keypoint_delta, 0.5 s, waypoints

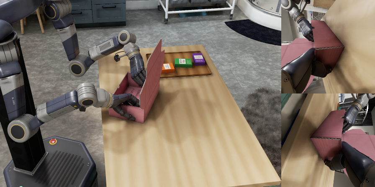R -20 897 1015, 66 71 -25, 37 -1 93, 5, tips 16 41 123, 21 60 124, 4 62 124, -13 63 122, -28 62 110. L 42 897 1236, 68 71 -20, 29 0 96, 4, tips 15 -38 124, 20 -57 125, 4 -58 125, -12 -58 122, -28 -88 110. Base. Camera 1783, 1 61 79, 100 -1 0

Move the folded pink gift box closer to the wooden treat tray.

R499523500502500505498500496t501516493i500492497m500496499r500498500l500497499 L499524501497501496499501505t503482493i500510496m501506497r501503498l500498499 B500500500
